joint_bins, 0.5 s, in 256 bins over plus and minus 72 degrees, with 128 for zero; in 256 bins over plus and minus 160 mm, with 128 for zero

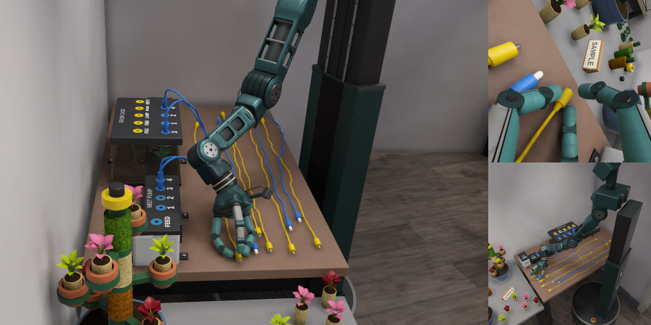R joints -28 27 47 45 -84 -12, 443 378 800, 23 79 -57, 91 4 41, 24, tips 0 -19 152, 18 11 153, -17 10 152. Torso joints 722. Base. Camera 954 1228 1529, -46 -77 -45, -88 47 8

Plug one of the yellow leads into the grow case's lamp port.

128 128 129 128 128 128 0 128 136 125 118 122 123 137 122 123 128 128 128 128
